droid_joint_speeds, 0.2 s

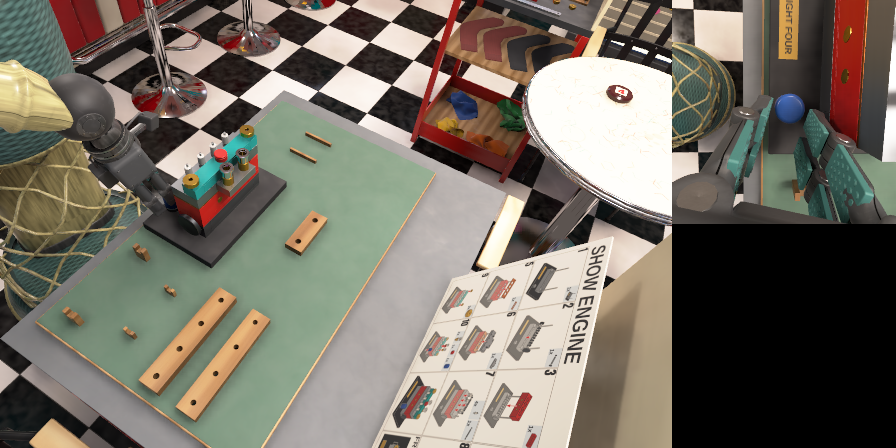R joints 130 19 53 125 117 39 -5, 534 90 84, 0 26 -97, 100 -2 0, 34. Torso joints 559. Base. Camera 1085 -101 724, -36 48 -80, 71 70 10

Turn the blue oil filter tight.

[-0.02, -0.04, -0.06, 0.03, -0.11, -0.10, 0.07, 0.70, 0.000, 0.000, 0.000, 0.00]
